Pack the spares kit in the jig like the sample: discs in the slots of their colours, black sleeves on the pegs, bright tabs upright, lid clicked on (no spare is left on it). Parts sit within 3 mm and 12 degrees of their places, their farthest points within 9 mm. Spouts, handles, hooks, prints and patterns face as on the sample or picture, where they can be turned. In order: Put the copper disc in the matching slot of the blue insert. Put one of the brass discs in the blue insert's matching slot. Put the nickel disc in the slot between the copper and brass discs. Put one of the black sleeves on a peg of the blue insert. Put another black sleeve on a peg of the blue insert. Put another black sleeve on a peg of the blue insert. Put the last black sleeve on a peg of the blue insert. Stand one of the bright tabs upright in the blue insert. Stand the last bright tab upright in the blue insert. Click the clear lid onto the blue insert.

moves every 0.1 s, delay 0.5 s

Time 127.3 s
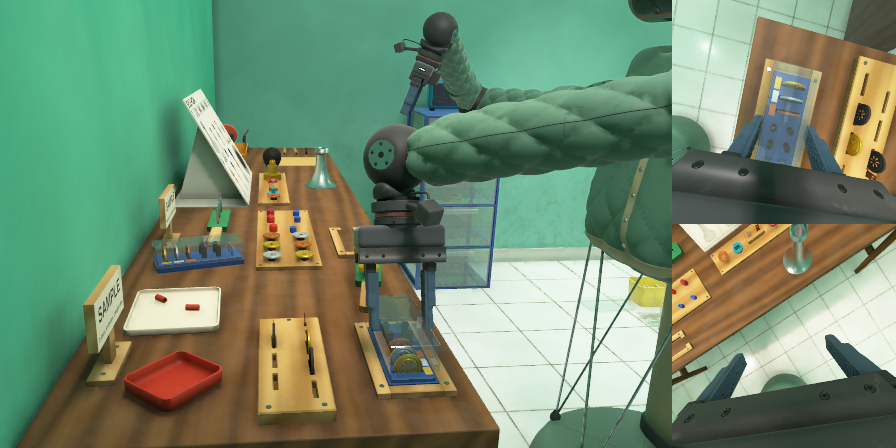C516 R547538660467594507522500598110e615539758 L524586432504595469401500488058e632503392

hold
hold
L501499501
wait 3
L502501499
L502503499
L501504499
L501505499
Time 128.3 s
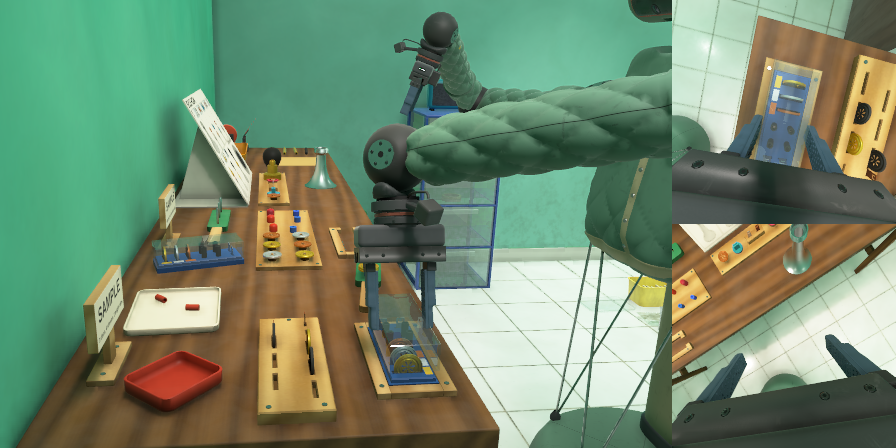C516 R547538660467594507522500598110e615539758 L524585432504595469401500488058e632503392

L501505500
L501504500
L501503500
L501504500
L501507499
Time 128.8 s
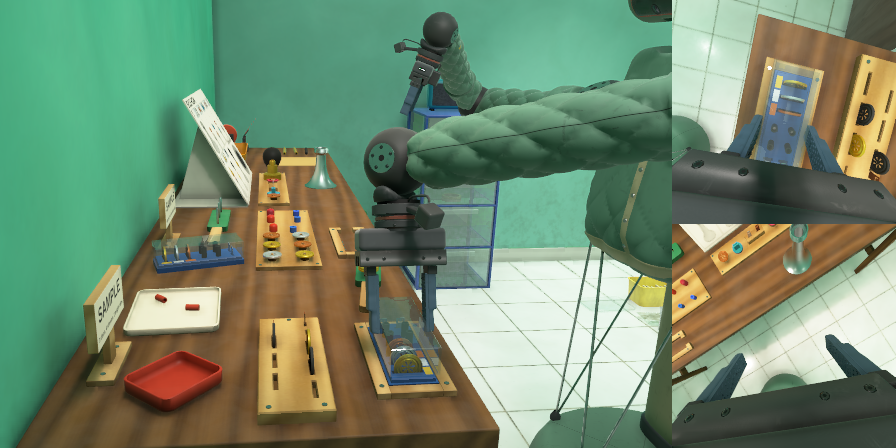C516 R547538660467594507522500598110e615539758 L525587432504595469401500488058e632504392

L501509499
L501509499500500500500
L501508499
L501503499
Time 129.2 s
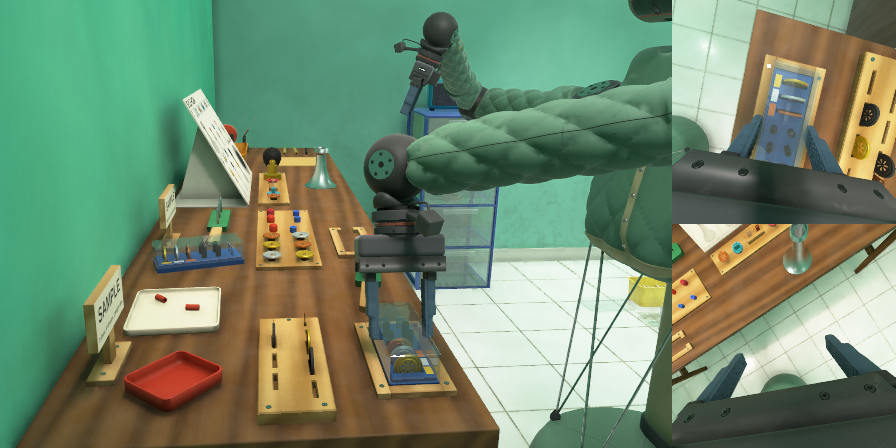C516 R547538660467594507522500598110e615539758 L525589432504595469401500488058e632505392

L501499499
L501498499
hold
hold
